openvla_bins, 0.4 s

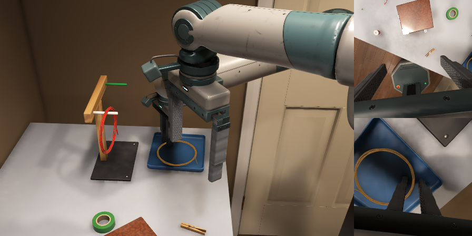R -35 81 1357, -1 83 55, -51 -48 71, 26. L 34 69 736, -1 83 56, -51 -48 71, 128. Camera 840, 1 -83 -56

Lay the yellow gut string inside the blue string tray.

128 94 106 128 128 128 52 128 128 128 128 128 128 255
